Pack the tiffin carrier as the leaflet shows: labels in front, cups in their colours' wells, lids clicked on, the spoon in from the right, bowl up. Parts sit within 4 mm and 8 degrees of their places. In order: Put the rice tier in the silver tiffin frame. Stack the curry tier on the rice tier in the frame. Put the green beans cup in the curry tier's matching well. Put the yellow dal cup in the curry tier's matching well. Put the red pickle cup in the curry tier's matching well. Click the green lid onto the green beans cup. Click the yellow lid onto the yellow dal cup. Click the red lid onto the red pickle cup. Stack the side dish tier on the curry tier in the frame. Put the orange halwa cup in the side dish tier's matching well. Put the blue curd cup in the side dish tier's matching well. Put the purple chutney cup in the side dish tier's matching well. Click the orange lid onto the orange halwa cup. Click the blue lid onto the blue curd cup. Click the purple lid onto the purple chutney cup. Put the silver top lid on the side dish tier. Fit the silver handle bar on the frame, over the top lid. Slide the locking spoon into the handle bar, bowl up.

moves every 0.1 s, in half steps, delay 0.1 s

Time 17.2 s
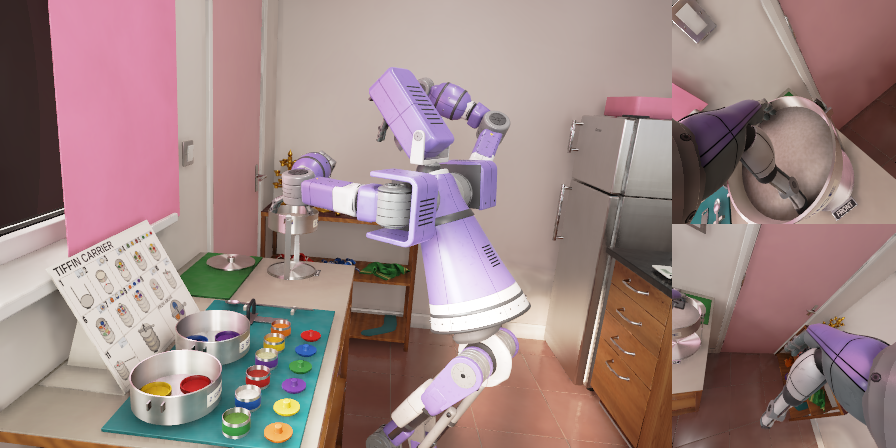C514 R558535730500600500425500566096t515488623i521606624m504606625r487607622e639518684 L474606685505600499596495474096t515519617i521371607m504370609r488370604e480563605

L500558500r494480481e501524498
L500560500e501524498
L501560498e503528499
L501560498e503530499
L500556500
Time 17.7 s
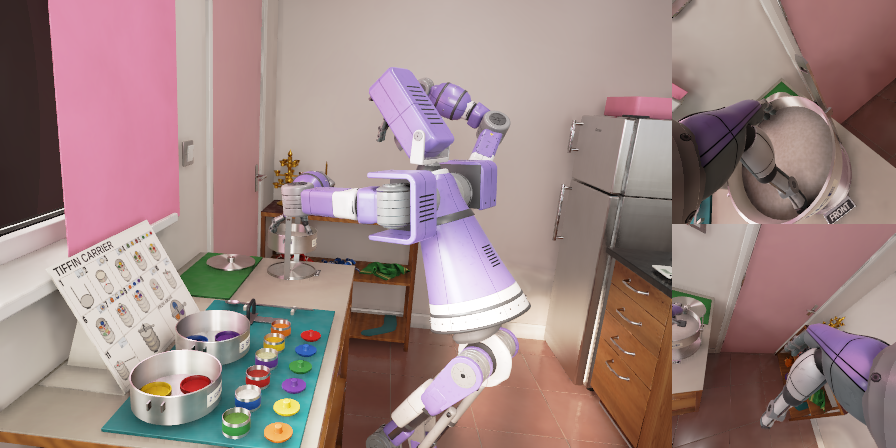C514 R558535730500600500425500566096t515488623i521606624m504606625r487607622e639518684 L474623685505600499596494474096t514519617i521371607m504370609r488369604e480572604

L501562498t511538462
L500556500r494481482
L501550498m499477480
L501540498
L500522500
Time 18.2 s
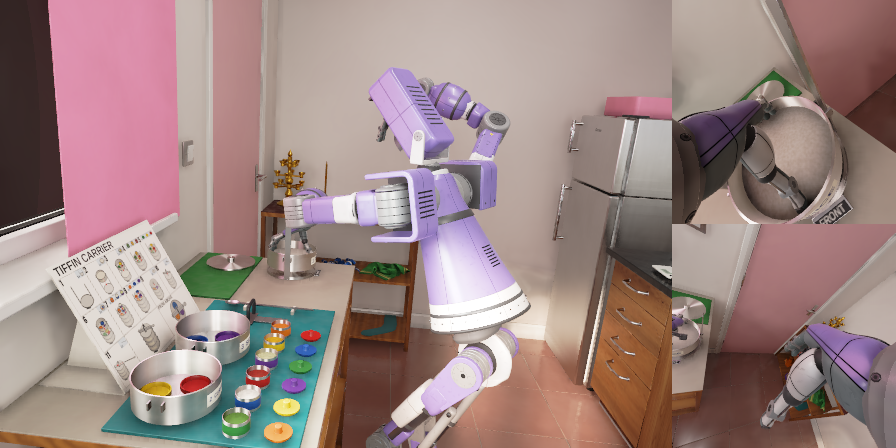C514 R558535730500600500425500566096t515488623i521606624m504606625r487607622e639518684 L474640685506600499596494474096t514519617i521371607m504370609r488369604e482580604

Lr493481482
Lm498478480
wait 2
L500498500
L500502500502498501500
L500506500
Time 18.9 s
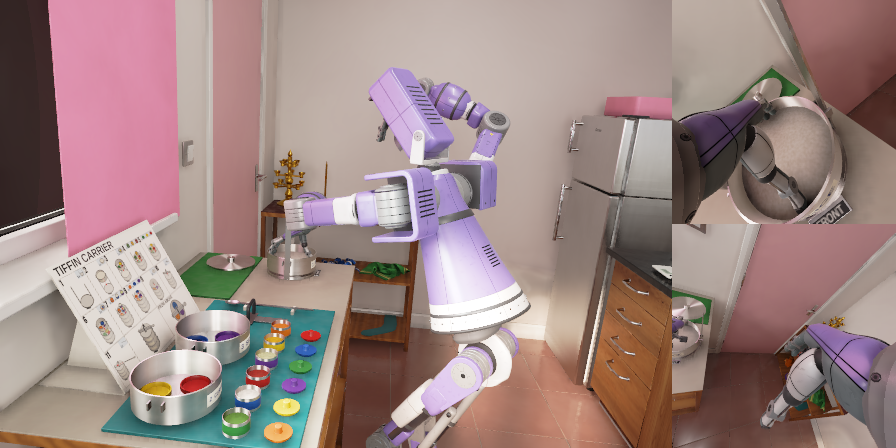C514 R558535730500600500425500566096t515488623i521606624m504606625r487607622e639518684 L474642685505600499596494474096t514519617i521371607m504370609r488369604e483582604

L500506500
L500504500t511538462
L500504500
L500506500m499478480
L501508498
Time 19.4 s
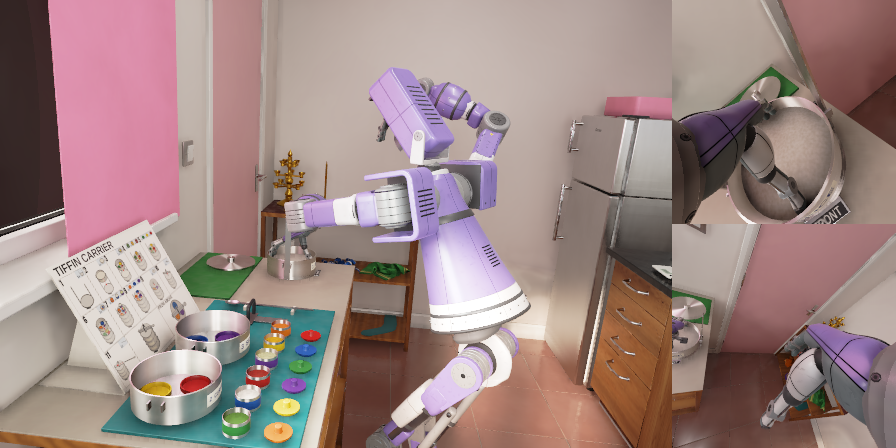C514 R558535730500600500425500566096t515488623i521606624m504606625r487607622e639518684 L474644685506600500596495474096t513519617i521371607m504370609r488369604e483584604

L501508498m499478481
L500500500500500500500t512538463r493482482
L501500498
hold
hold
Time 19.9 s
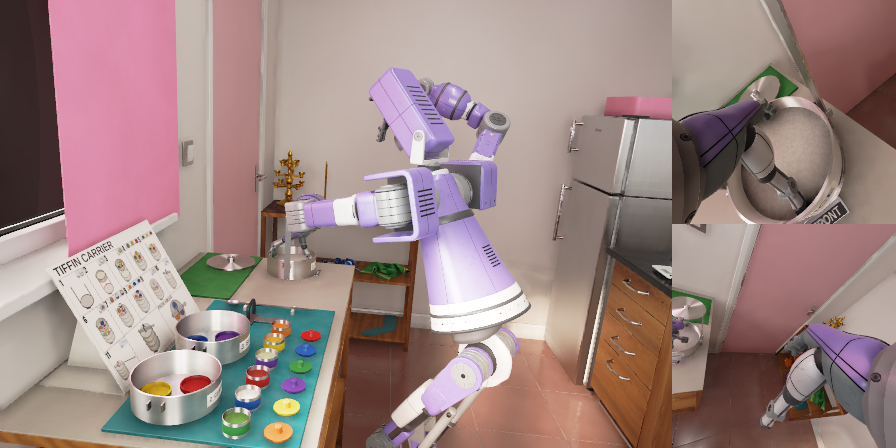C514 R558536730500600500425500566096t515488623i521606624m504606625r487607622e639518685 L474644685507600500596494474096t513519617i521371607m504370609r488369604e483584604

hold
Lm500478481
Lt507525484i500503503m500492495r497494496
Lt503514494i500509508m500505506r499506506
L501500498t502511494i500511509m500509508r500510509
L503504499499498502500t501510494i500504504m500505504r500505504
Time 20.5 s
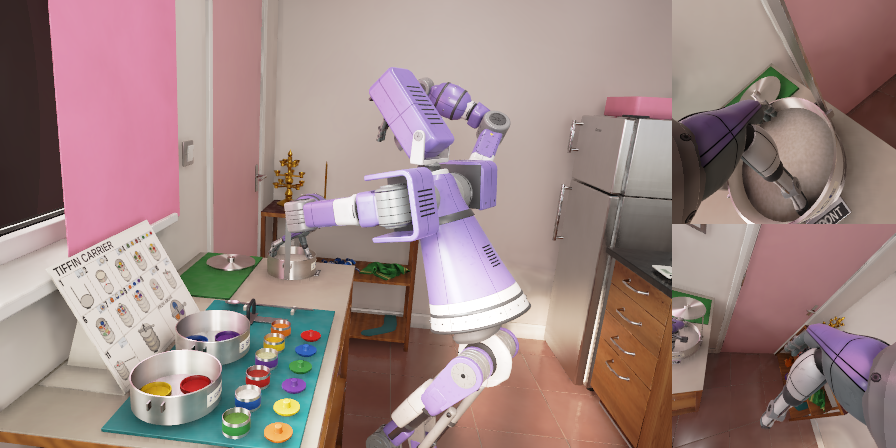C514 R558535729500600500425500566096t515488623i521606624m504606625r487607622e639518684 L474643685506600500596494474096t515521618i521376612m504373612r487372608e483584604

Lt500507495i500504503m499507504r500507504
Lt500504498
hold
Lt501503499m499506503
Lm499503501
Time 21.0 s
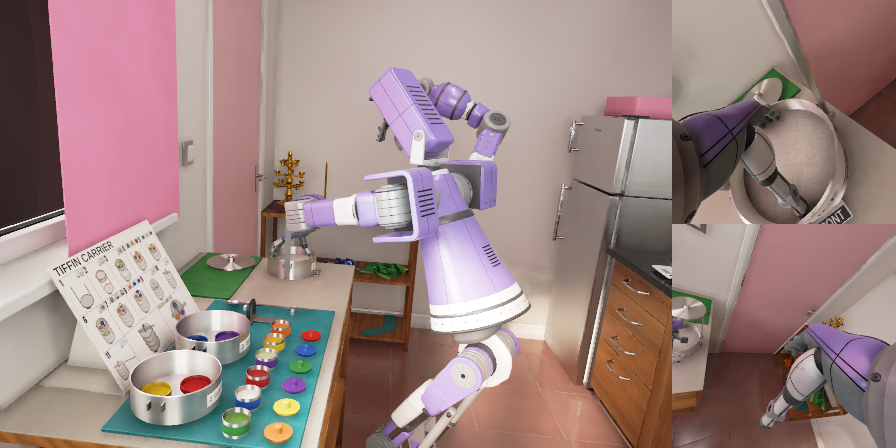C514 R558535729500600500425500566096t515488623i521606624m504606625r487607622e639518684 L473643685504600500597496475096t515523617i521381616m505375615r487381613e483583604

Lt501492503i500508504m499508503
Lt501479507i500515506m499512504
L504504499t501478507i500515506m500513505
L505502498t500488504i500511504
L505502498t500499500i500505501m500505502
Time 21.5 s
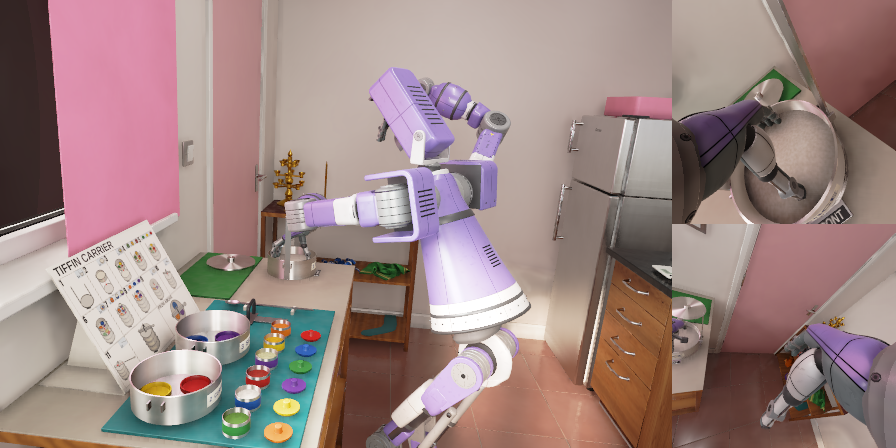C514 R559535729500600500425500566096t515488623i521606624m504606625r487607622e639518684 L474642685504600500597497475096t516506623i521389620m504384618r487381613e483583604

L503502499t500505498i499500500m500501501
Lt499509497i500497499m500499500
Lt500510497i500495498
Lt497515494i500491496m500496499
Li500493497m500495499
